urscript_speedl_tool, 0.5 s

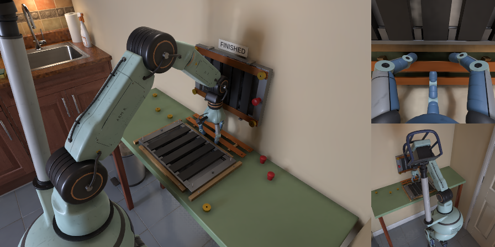R 115 657 809, 2 100 2, -17 -1 99, 56, tips 0 -45 147, 38 22 147, -17 10 146. Base. Camera 677, -1 59 80, 100 2 0

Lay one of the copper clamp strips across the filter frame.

speedl(in_tool([0.001, 0.000, 0.002, 0.00, 0.00, 0.02]), a=5)
rq_move(148)
set_thumb([0.000, 0.000, 0.000])
set_index([0.000, 0.000, 0.000])
set_middle([0.001, 0.001, 0.000])
set_base([0.000, 0.000, 0.000])
